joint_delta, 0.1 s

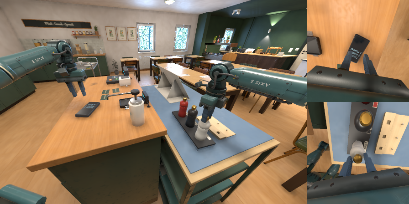R joints 104 28 -95 80 -79 94 1, 528 -140 1009, 0 -1 -100, 77 -64 1, 35. L joints 118 58 -107 60 -81 103 -156, 504 500 1074, 1 -1 -100, -41 91 -1, 34. Torso joints 357. Base. Camera 117 19 1309, 84 18 -51, 21 -98 0

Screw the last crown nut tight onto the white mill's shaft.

R488502518503485507219500 B500500500
